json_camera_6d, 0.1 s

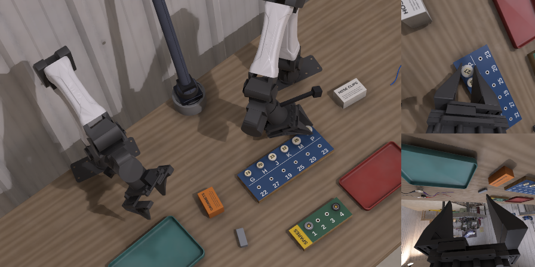R -118 181 1701, 61 66 43, 45 -74 50, 75. L 300 -15 1843, 60 48 64, -8 83 -55, 26. Camera 1649, -11 -52 -85
{"right": {"position": [-0.118, 0.181, 1.701], "rotation": [-0.651, 0.104, 0.752, 0.454, -0.740, 0.496], "gripper": 0.075}, "left": {"position": [0.300, -0.015, 1.843], "rotation": [0.797, -0.276, -0.538, -0.083, 0.831, -0.550], "gripper": 0.026}}

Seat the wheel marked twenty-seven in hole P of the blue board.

{"right": {"position": [-0.118, 0.181, 1.701], "rotation": [-0.651, 0.106, 0.752, 0.453, -0.740, 0.497], "gripper": 0.075}, "left": {"position": [0.302, -0.013, 1.848], "rotation": [0.800, -0.290, -0.526, -0.071, 0.824, -0.563], "gripper": 0.023}}
